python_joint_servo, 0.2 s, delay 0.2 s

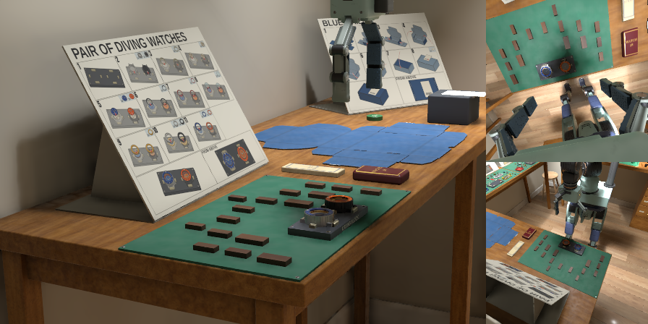R joints -36 13 -42 118 11 53 -7, 424 -11 206, -1 0 -100, -9 -100 0, 138. Torso joints 435. Base. Camera 89 1231 399, 39 -89 -23, -92 -39 -2
arm.servo_j([-0.628, 0.235, -0.734, 2.051, 0.196, 0.931, -0.125])
arm.gripper.move(0.138)
torso.move(0.435)
base.move(0.000, 0.000, 0.000)

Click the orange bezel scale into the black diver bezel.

finish()
